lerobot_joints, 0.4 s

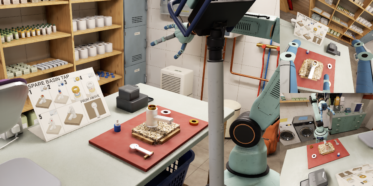R joints -28 -36 114 -17 36 110, 365 136 490, 81 28 -51, 28 -96 -9, 142, tips 0 -82 147, 71 41 147, -71 41 147. Torso joints 245. Base. Camera -744 886 773, 81 -45 -37, -48 -87 1
{"j1.pos": -28.1, "j2.pos": -35.8, "j3.pos": 113.7, "j4.pos": -16.8, "j5.pos": 35.5, "j6.pos": 110.2, "grip.pos": 100, "thumb_x.pos": 0.0, "thumb_y.pos": -81.8, "thumb_z.pos": 146.7, "index_x.pos": 70.7, "index_y.pos": 40.8, "index_z.pos": 146.7, "middle_x.pos": -70.7, "middle_y.pos": 40.7, "middle_z.pos": 146.7, "t1.pos": 244.9, "forward.pos": 0.0, "left.pos": 0.0, "turn_left.pos": 0.0}

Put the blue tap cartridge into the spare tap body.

{"j1.pos": -28.4, "j2.pos": -34.6, "j3.pos": 114.3, "j4.pos": -17.5, "j5.pos": 34.5, "j6.pos": 110.6, "grip.pos": 100, "thumb_x.pos": 0.0, "thumb_y.pos": -77.8, "thumb_z.pos": 146.7, "index_x.pos": 66.7, "index_y.pos": 38.8, "index_z.pos": 146.8, "middle_x.pos": -66.7, "middle_y.pos": 38.7, "middle_z.pos": 146.7, "t1.pos": 244.9, "forward.pos": 0.0, "left.pos": 0.2, "turn_left.pos": 0.0}
